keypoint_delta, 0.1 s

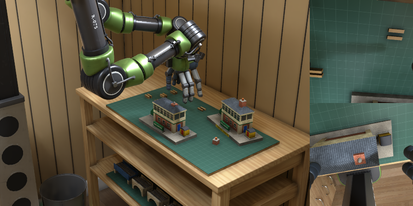R 71 698 1527, -1 100 -2, 51 -1 -86, 104, tips 0 -61 146, 12 60 147, -12 60 147. L 119 770 1729, 0 100 0, 59 0 -81, 126, tips 0 74 145, 12 -73 146, -12 -73 147. Base. Camera 862, -1 44 90, 100 1 0

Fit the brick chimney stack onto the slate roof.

R540501471525500487481499509t500511500i500489500m500490500 L500500500t500500500i500500500m500500500 B500500500
